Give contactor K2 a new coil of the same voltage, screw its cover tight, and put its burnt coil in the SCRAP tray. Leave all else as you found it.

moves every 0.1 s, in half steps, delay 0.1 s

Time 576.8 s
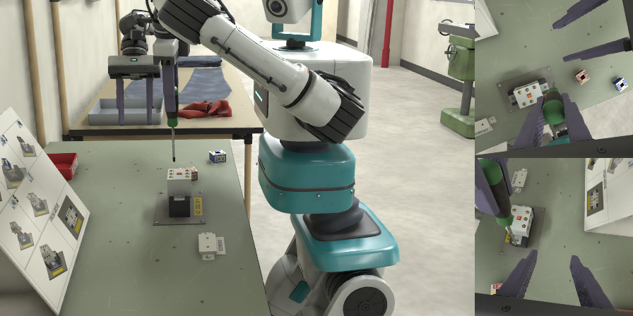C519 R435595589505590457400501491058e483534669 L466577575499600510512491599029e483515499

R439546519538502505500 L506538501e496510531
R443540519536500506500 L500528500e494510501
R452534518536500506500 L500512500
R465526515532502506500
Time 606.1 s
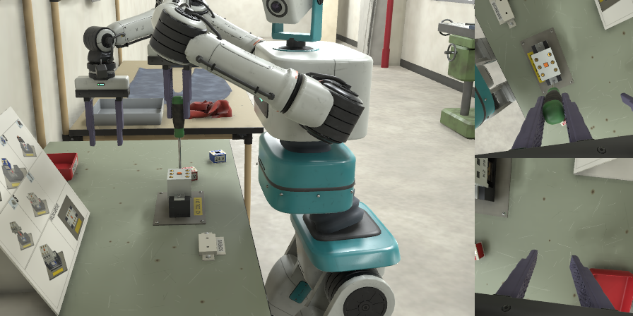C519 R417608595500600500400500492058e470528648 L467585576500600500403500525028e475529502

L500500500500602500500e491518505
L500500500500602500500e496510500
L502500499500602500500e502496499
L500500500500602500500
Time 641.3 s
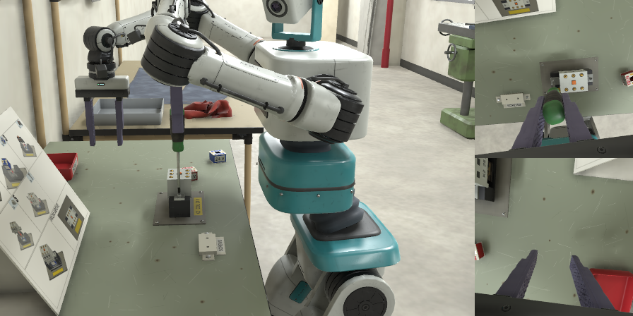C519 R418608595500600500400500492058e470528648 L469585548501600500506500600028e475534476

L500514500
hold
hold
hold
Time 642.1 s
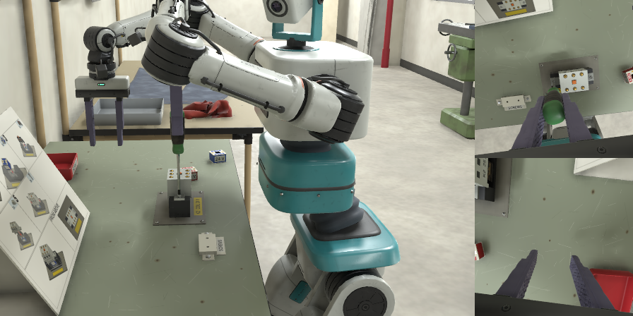C519 R418608595500600500400500492058e470528648 L469586548501600500472500596028e476532475

L501504502500394500500
L501504502500394500500e516470495
L500504500502394499500
L500504500502394499500e520470497
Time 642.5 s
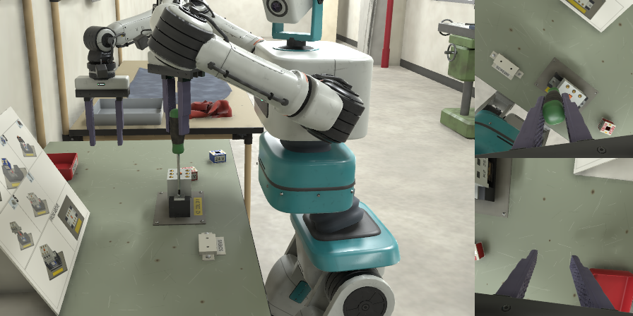C519 R418608595500600500400500492058e470528648 L469586548500600500412500547028e480525474

L501504502500394500500
L499504503500394500500
L499504503500394500500e520468502
L498504501503394501500
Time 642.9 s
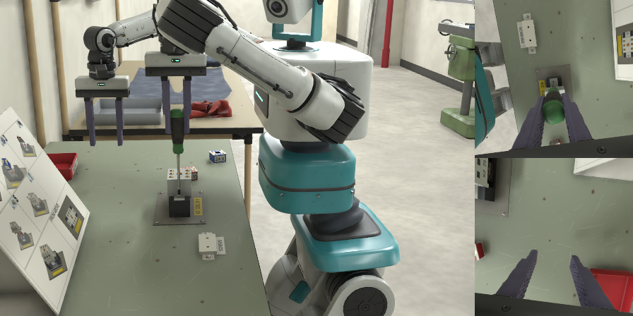C519 R418608595500600500400500492058e470528648 L469586548500600500402500479028e483520475

L500504500501394502500e525466503
L500504500501394502500
L498504501500394500500e527464509
L498504501500394500500
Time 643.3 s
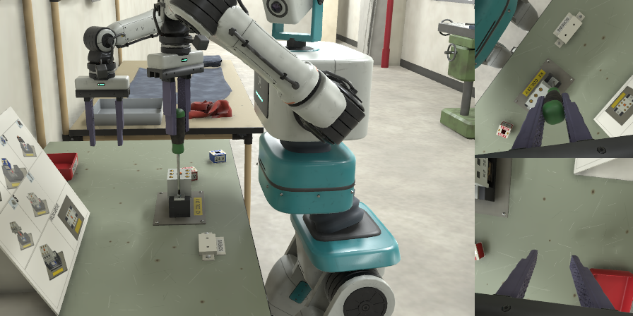C519 R418608595500600500400500492058e470528648 L469586548500600500455500411028e490511477

L500504500501394502500e530466514
L500504500501394502500
L500504500501394502500e533466519
L500504500500394500500
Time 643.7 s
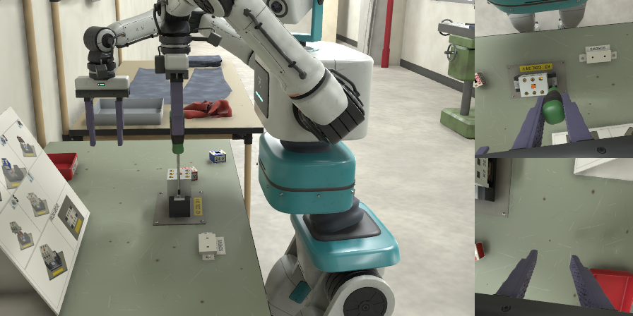C519 R418608595500600500400500492058e470528648 L469586548499600500533500405028e496503480

L500504500500394500500e521478515
L500504500501394502500e509490506
L500504500501394502500
L500504500500402500500
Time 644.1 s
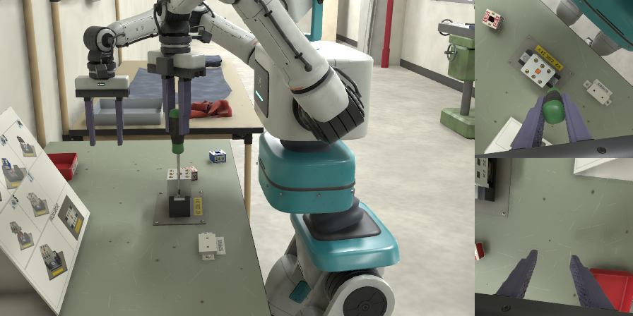C519 R418608595500600500400500492058e470528648 L469586548500600499590500457028e500499483

L500498500500446500500
L500490500500498500500
L500490500500548500500
L500496500500584500500
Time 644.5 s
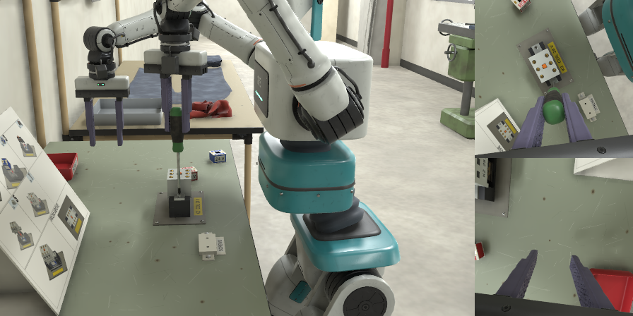C519 R418608595500600500400500492058e470528648 L469585548500600499593500463028e500499483

L498500501500598500500
L498500501502602499500e469532480
L500500500502602499500
L500500500500602500500
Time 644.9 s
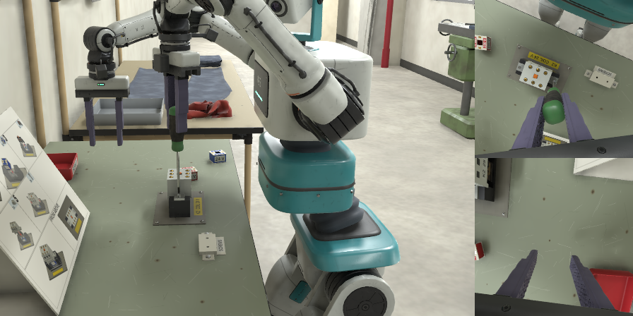C519 R417608595500600500400500492058e470528648 L469585548499600500550500413028e495505479

L500500500498602501500e472532489
L500500500500602500500
L500500500499602498500e477532493
L500500500499600498500
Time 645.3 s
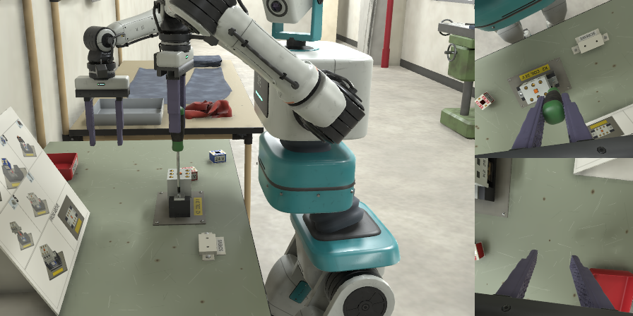C519 R418608595500600500400500492058e470528648 L469585548499600501473500404028e488513475

L501500502500600500500
L501500502500602500500e480528494
L500500500500602500500e486520497
L500500500500602500500e489518497
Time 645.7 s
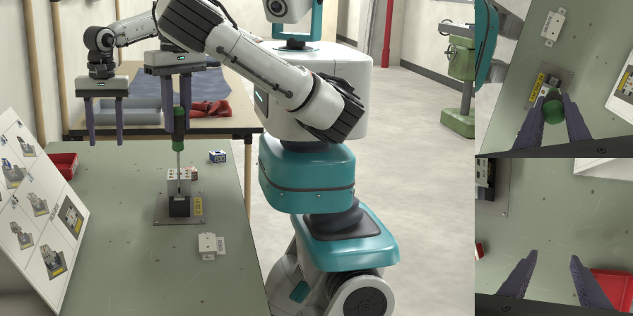C519 R417608595500600500400500492058e470528648 L469585549500600500409500459028e482521474

L500500500500602500500
L500498500500602500500e485528498
L502500499500602500500
L500500500500602500500e485528502
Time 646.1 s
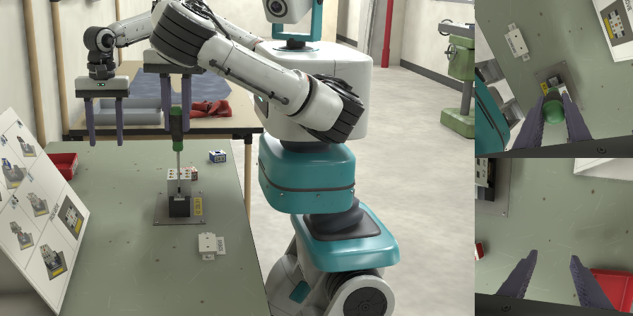C519 R418608595500600500400500492058e470528648 L469584548500600501406500535028e479527474

L500500500500602500500
L500500500500602500500e486526504
L502500499500602500500
L502500499500602500500e494512501
